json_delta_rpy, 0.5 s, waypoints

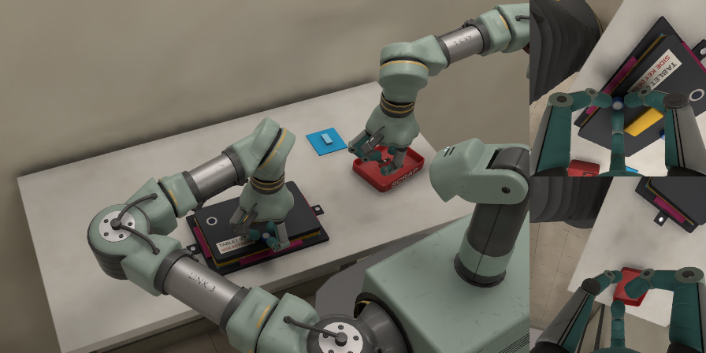R 371 -148 121, 0 0 -100, 99 -16 0, 9, tips 0 0 147, 17 9 108, -16 10 108. L 402 99 39, 0 0 -100, 51 86 0, 20, tips 0 19 132, 15 -9 132, -16 -9 133. Base. Camera -311 568 1081, 58 -38 -72, -53 -85 1

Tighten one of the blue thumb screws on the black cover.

{"right": {"position": {"x": 0.0, "y": -0.1, "z": -0.6}, "thumb": {"thumb_x": 0.0, "thumb_y": -0.4, "thumb_z": 0.2}, "index": {"index_x": -0.7, "index_y": 0.0, "index_z": 0.0}, "middle": {"middle_x": -0.1, "middle_y": 0.1, "middle_z": -0.1}}, "left": {"position": {"x": -0.3, "y": 0.1, "z": -1.1}, "rotation": {"roll": 0.1, "pitch": 0.1, "yaw": 1.5}, "grip": 0.08, "thumb": {"thumb_x": 0.0, "thumb_y": -5.0, "thumb_z": 0.0}, "index": {"index_x": -4.0, "index_y": 2.0, "index_z": 0.0}, "middle": {"middle_x": 5.0, "middle_y": 2.0, "middle_z": 0.0}}}
